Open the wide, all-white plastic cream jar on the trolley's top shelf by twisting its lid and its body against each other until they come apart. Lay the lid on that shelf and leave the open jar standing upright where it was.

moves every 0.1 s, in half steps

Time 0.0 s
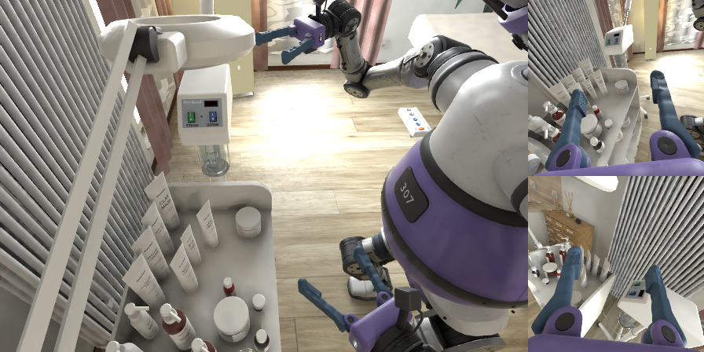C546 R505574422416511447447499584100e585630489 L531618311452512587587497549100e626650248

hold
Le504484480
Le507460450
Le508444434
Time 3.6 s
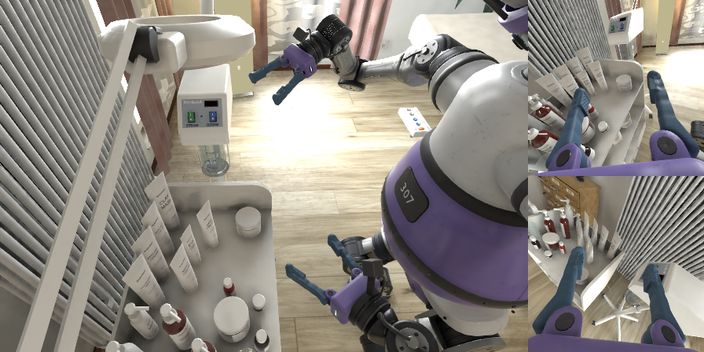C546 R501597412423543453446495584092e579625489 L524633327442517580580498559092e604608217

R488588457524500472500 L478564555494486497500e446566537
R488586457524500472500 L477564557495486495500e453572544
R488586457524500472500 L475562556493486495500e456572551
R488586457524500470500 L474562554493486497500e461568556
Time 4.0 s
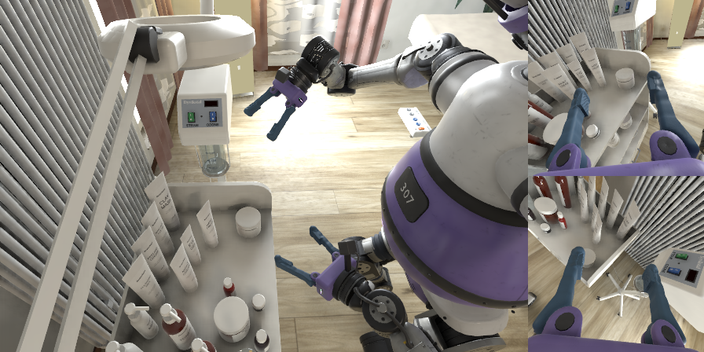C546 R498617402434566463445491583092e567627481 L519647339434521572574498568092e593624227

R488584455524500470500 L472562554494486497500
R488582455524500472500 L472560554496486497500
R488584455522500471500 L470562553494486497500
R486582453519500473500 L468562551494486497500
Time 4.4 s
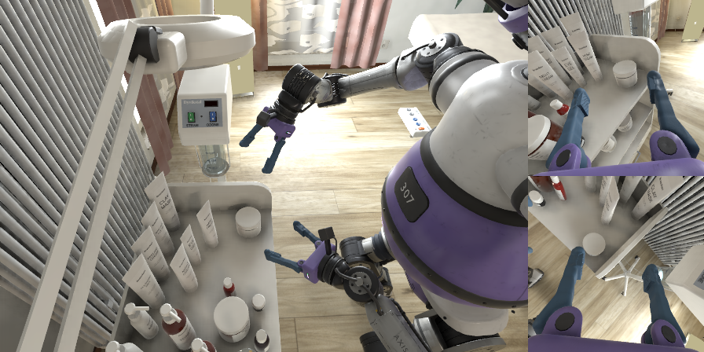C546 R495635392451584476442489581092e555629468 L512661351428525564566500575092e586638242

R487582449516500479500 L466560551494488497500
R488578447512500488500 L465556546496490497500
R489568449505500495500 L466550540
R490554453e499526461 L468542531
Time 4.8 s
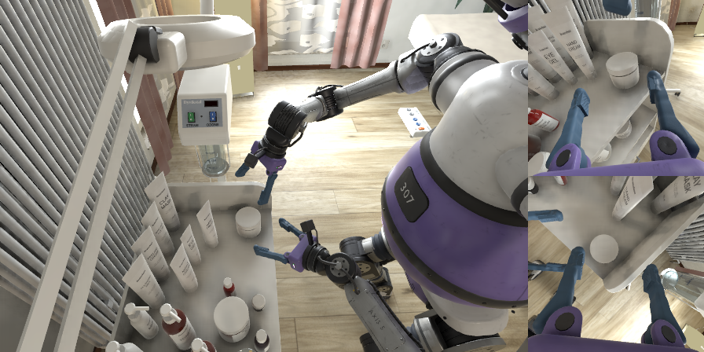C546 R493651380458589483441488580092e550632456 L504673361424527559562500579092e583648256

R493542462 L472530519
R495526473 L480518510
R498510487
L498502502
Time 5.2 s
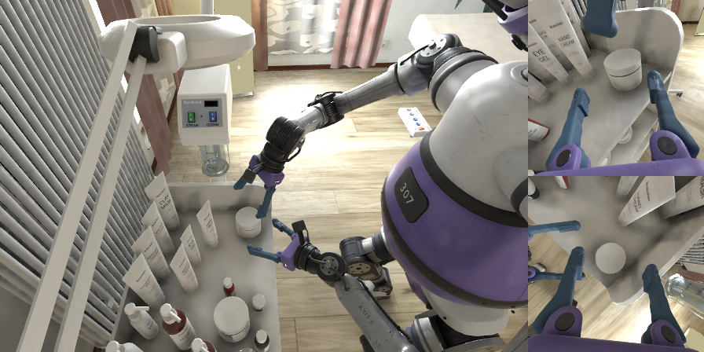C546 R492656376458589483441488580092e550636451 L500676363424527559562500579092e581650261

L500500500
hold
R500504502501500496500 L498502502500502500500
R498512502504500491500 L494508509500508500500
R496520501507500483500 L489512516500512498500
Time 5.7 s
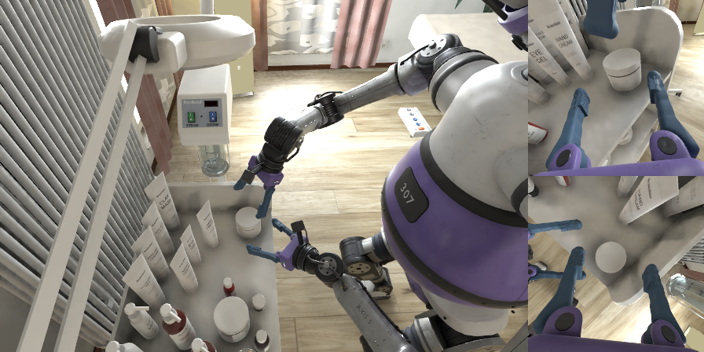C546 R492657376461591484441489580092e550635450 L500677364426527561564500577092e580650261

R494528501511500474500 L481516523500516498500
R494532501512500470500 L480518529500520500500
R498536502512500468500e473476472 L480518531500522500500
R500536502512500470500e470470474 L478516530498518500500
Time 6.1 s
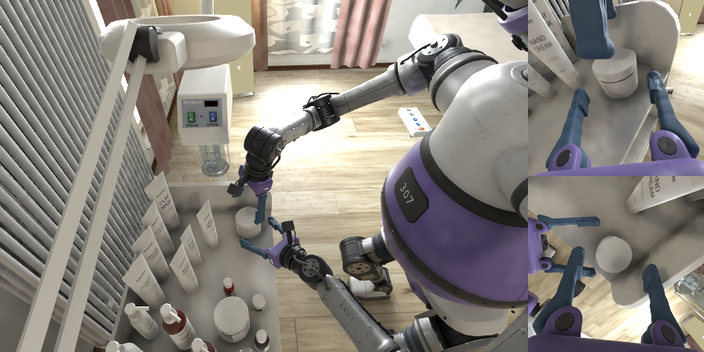C546 R491665376482598492439495579092e545632444 L496681370435527571574500567092e573647265

R498534502512500470500 L478514530498512500500
R500534502511500474500 L480512529500506500500
R500534500 L481510525
R500530500501500496500 L484508519
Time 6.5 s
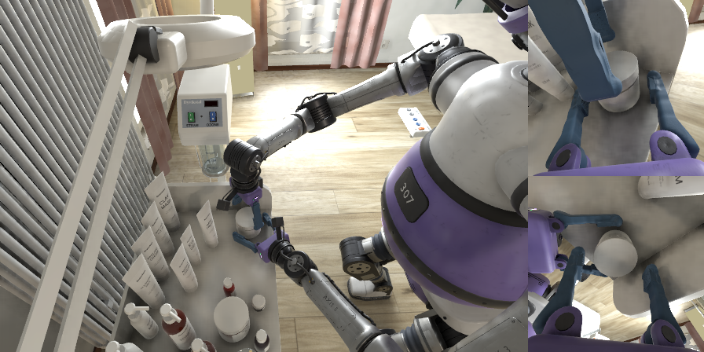C546 R490672376499600500439500579092e541629438 L491684376440528575578500563092e568646272

R502526500 L487506514
R500518500 L492504511
hold
hold
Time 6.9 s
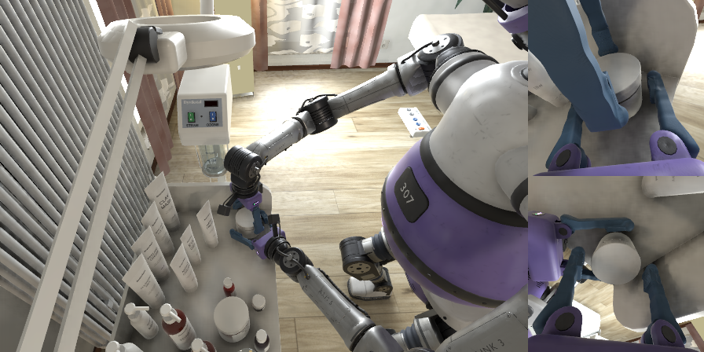C546 R491676376500600500439500579092e542630437 L489684379440528575578500563092e567647275

hold
R500500500500500500460 L498500500500500500460
R500500500500500500460 L498500500500500500460
R500500500500500500460 L500500500500500500460
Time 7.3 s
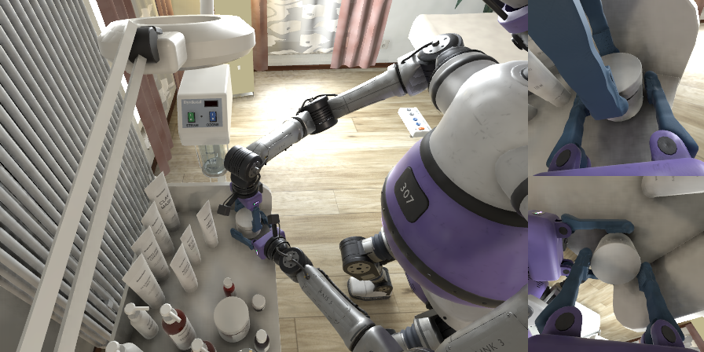C546 R491676376500600500439500579071e542630437 L489684379440528575578500563073e567647275

R500500500500500500460 L502500500500500500460
R500500502500500500490 L500500500500500500490
R500500502500500500490 L500500500500500500490
R500500500500490500490 L500500498500500500490
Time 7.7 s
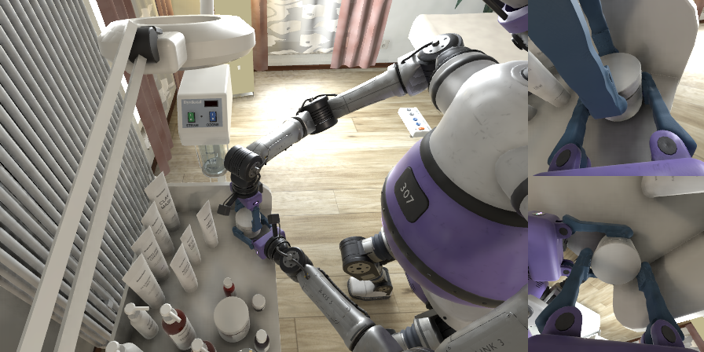C546 R491676376500600500438500579071e542630437 L489684379439528575578500563070e567647275

R500500500500472500500 L500500498
R500500500500442500500
R502500502500406500500
R502500502500386500500e489480514
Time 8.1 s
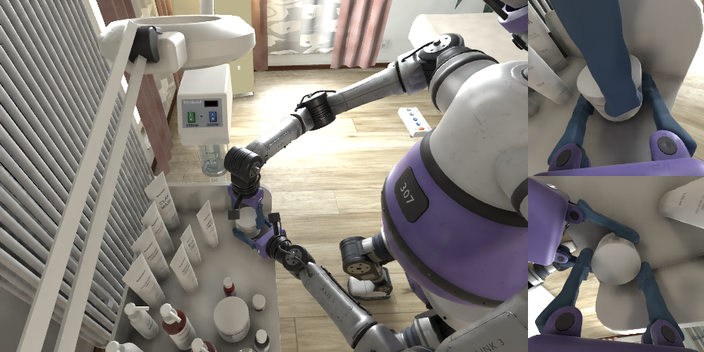C546 R491676376500600500410500543071e541627439 L489684379437528572575500566070e568648275

R502500500500380500500
R500500500500384500500
R500500500500390500500
R500500500500390500500
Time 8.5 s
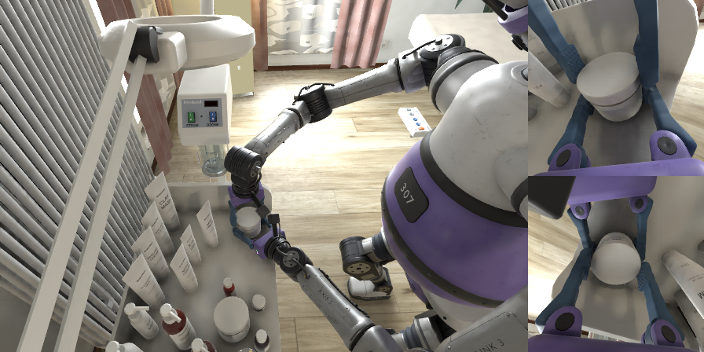C546 R491676376500600500409500459071e538622441 L489684379440528575578500563070e566646274

R500500500500392500500e493484505
R500500502500392500500
R500500502500390500500
R500500502500398500500
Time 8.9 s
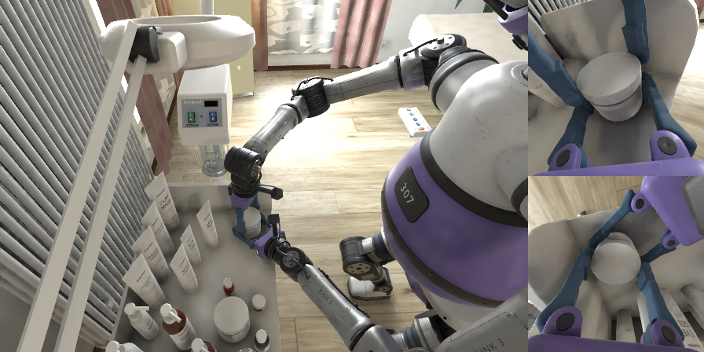C546 R491676376500600500469500405071e536618443 L489684379440528575578500563070e566646275

R500500500500414500500
R500500500500438500500
R500500500500470500500
hold
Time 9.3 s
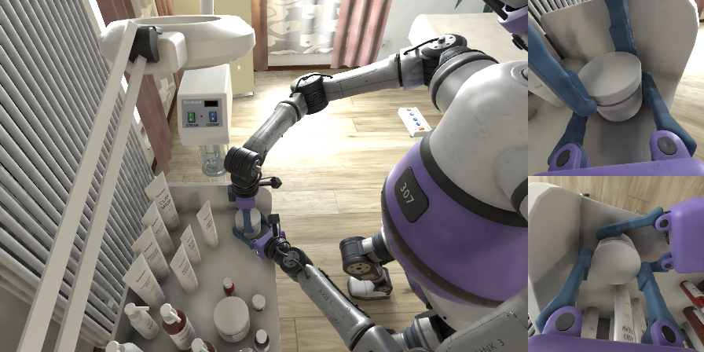C546 R491676376500600500505500400071e535615443 L489684379439528574578500563070e566646275

hold
R500500502500500500514
hold
hold
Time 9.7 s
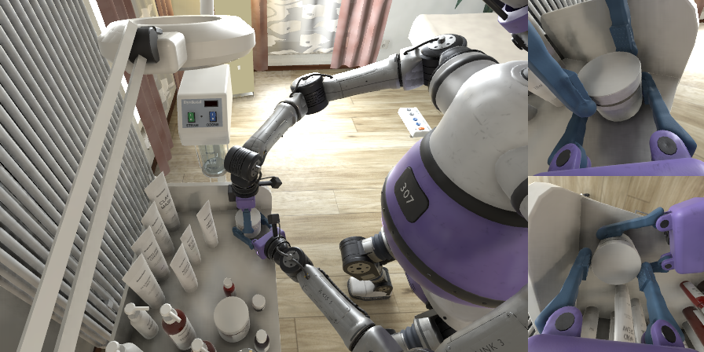C546 R491676377500600500505500400083e535615443 L489684379440528575578500563070e566646275

hold
R500500498500504500500
R500500498500524500500
R500500500500548500500e505514497
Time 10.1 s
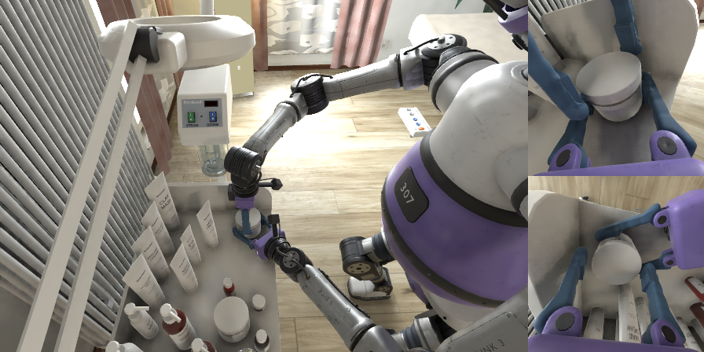C546 R491676376500600500492500400085e535616443 L489684379440528575578500563070e567646274

R500500500500576500500
R500500498500596500500
R500500498500606500500
R500500500500608500500
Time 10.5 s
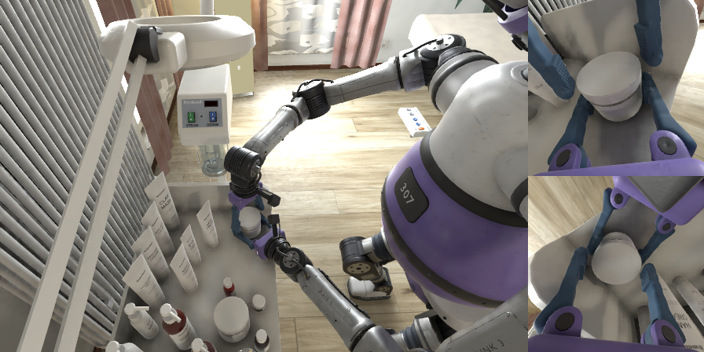C546 R491676376500600500427500431085e537619442 L489684379440528575578500563070e566646274

R498500500500608500500e512524492
R500500500500608500500
R500502500500608500500
R500500500500608500500
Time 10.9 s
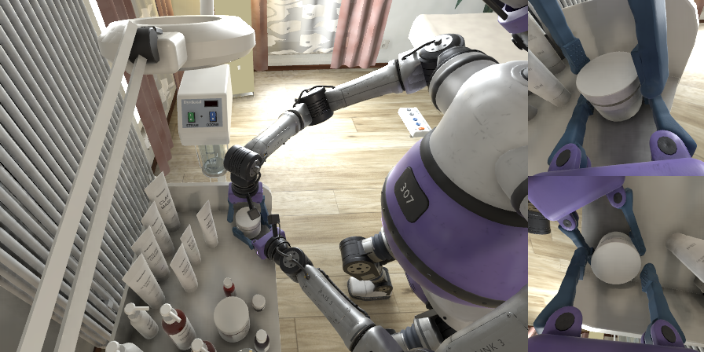C546 R491676376500600499400500507085e539624441 L489684379440528575578500563070e567646274

R500500500500610500500
R500500500502606500500e513526486
R500500500502590500500
R500502500500568500500
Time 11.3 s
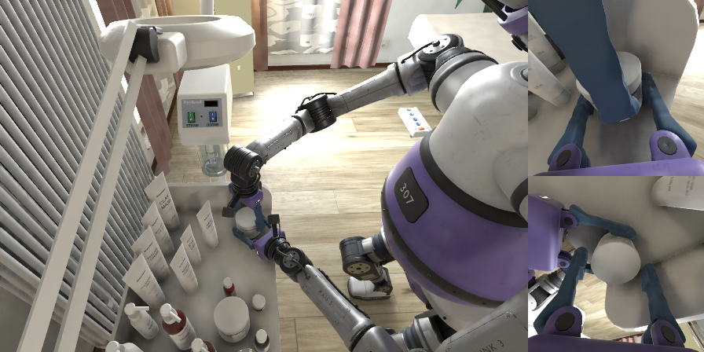C546 R491676376500600500430500572085e541629438 L489684379440528575578500563070e566646274

R500500500500538502500
hold
R500500500500502500500
hold
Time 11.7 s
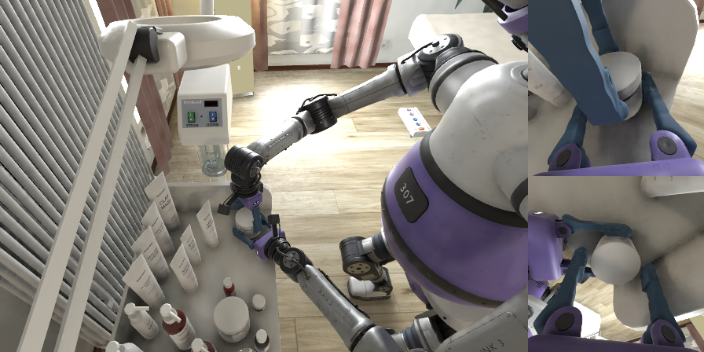C546 R491676376500600500439500579085e542630438 L489684379440528575578500563070e566646274

R500500500500500500473
hold
hold
hold
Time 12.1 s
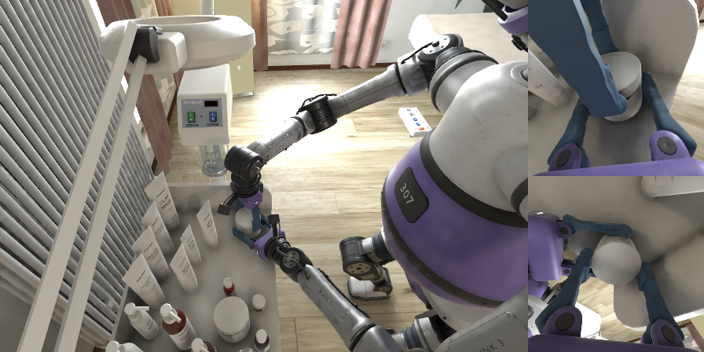C546 R491676376500600500439500579070e542630438 L489684379440528575578500563070e567647274

L500500500
hold
R500500500500496500500
R500500500500476500500
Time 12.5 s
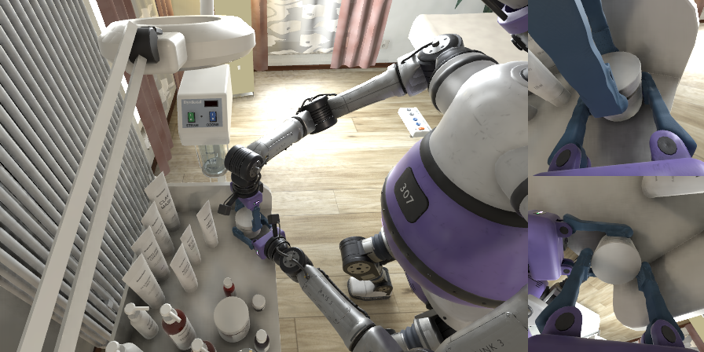C546 R491676376500600500436500577070e542630438 L489684379439528575578500563070e567647275

R500500500500450500500
R500500500500424500500
R500500500500404500500
R500498500500394500500e490480508
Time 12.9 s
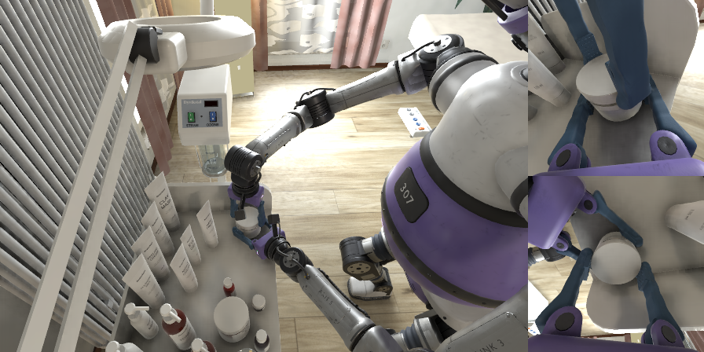C546 R491676376500600499403500526070e540626440 L489684379439528575578500563070e567647275

R500498500500390500500
R500498500500390500500
R500498500500392500500
R500498500500392500500
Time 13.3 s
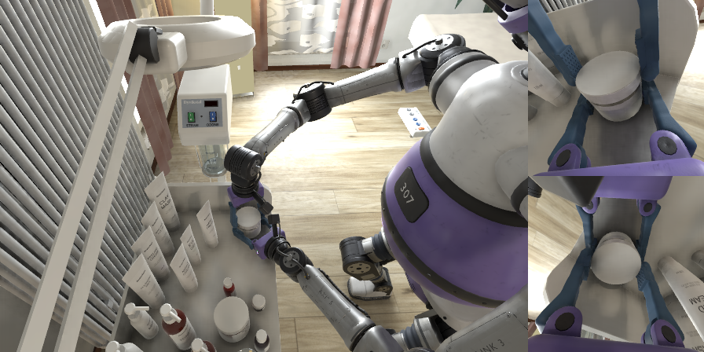C546 R491676376500600500416500446070e538621442 L489684379439528575578500563070e567647275

R500498500500390500500e493484505
R500498500500390500500
R500498500500394500500
R500498500500410500500
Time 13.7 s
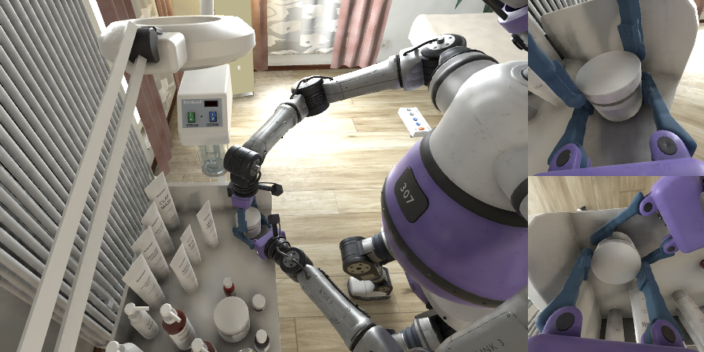C546 R491675376501600500480500402070e536617443 L489684379439528575578500563070e567647275

R500498500500430500500
R500494500500460500500
R500490500
R500486500
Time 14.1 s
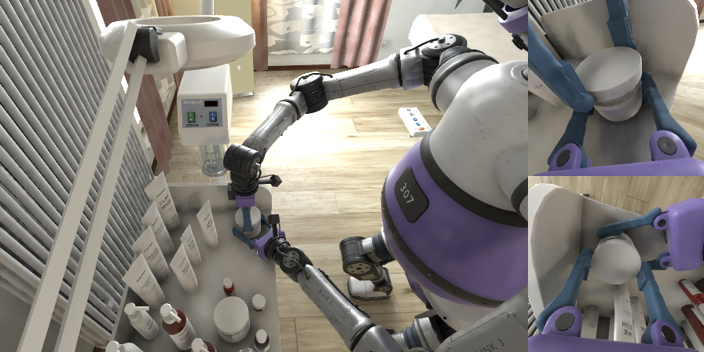C546 R491674376501600500505500400070e535615443 L489684379440528575578500563070e567647275

R500484500
hold
hold
R500500500
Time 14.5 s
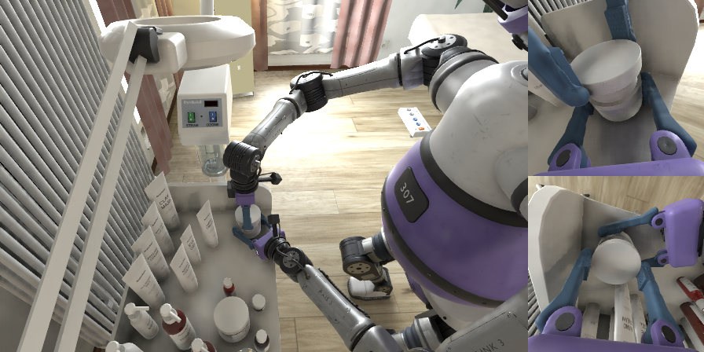C546 R491672376500600500505500400070e535614443 L489684379440528575578500563070e567647275

hold
L500500500500500500522
hold
hold
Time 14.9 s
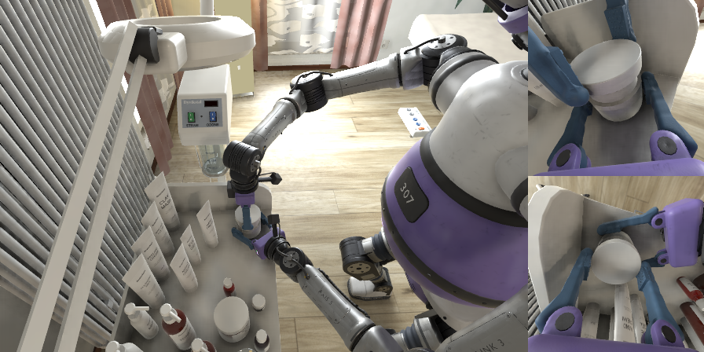C546 R491672376501600500505500400070e535614443 L489684379440528575578500563076e567647275

hold
R500498500 L502500498
R500488498 L514496482
R500476490 L529492463
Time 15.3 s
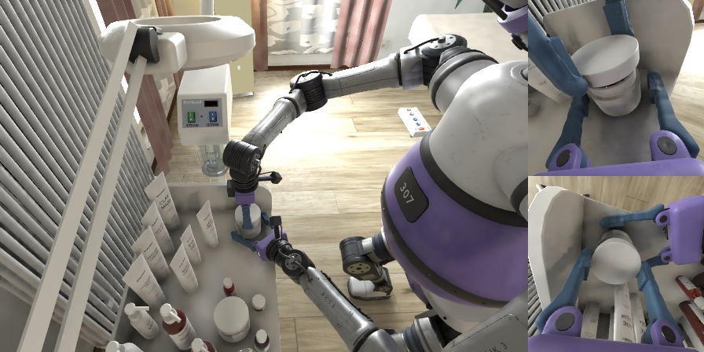C546 R491670376500600500505500400070e534613443 L491684376439528575578500563092e567646273

R501472472 L547488444
R503476452 L562484430498502498500
R503482442 L567478425496502497500
R501490439e492500446 L569474425495500495500
